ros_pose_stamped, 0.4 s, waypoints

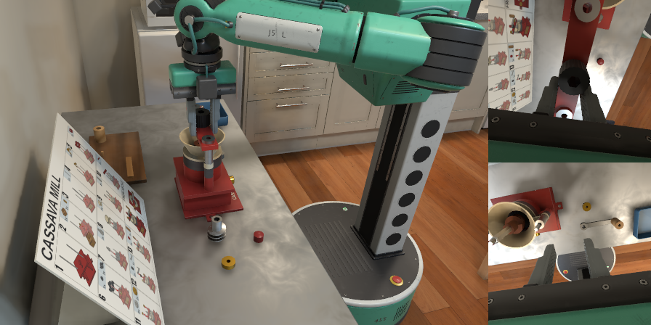R 623 76 299, 0 -1 -100, 4 -100 1, 39. L 656 361 287, 0 0 -100, -100 -3 0, 30. Camera 772 1032 655, -24 -80 -55, -97 26 5
right_pose: {position: {x: 0.6230, y: 0.0757, z: 0.2988}, orientation: {x: 1.000, y: 0.020, z: 0.002, w: 0.005}}
right_gripper: {position: 0.0391}
left_pose: {position: {x: 0.6564, y: 0.3612, z: 0.2869}, orientation: {x: 0.718, y: -0.696, z: -0.001, w: 0.002}}
left_gripper: {position: 0.0296}

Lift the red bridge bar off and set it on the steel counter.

right_pose: {position: {x: 0.6279, y: 0.1553, z: 0.3438}, orientation: {x: 1.000, y: 0.020, z: 0.003, w: 0.005}}
left_pose: {position: {x: 0.6691, y: 0.4310, z: 0.2491}, orientation: {x: 0.719, y: -0.695, z: 0.000, w: 0.002}}
left_gripper: {position: 0.0004}
